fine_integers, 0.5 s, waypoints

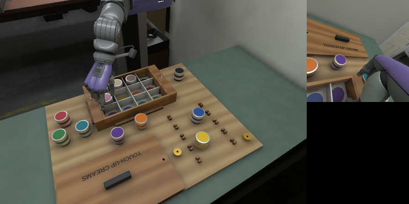R 616 -354 919, 0 0 -100, 70 -72 0, 32, tips 15 12 122, 15 83 123, 7 35 84, -9 31 75, -17 31 66. Base. Camera 1060 -397 1384, -59 30 -75, 45 89 0
61621,-35438,91917,-29084,-11849,4,3230,1498,1176,12217,1499,8314,12296,677,3497,8412,-875,3053,7530,-1731,3054,6631,0,0,0

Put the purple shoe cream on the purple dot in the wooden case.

71792,-36292,89794,-29102,-11874,-46,3215,1485,1215,12219,1493,8337,12299,606,3648,8659,-866,3118,7812,-1737,3159,6934,-16,-17,-1
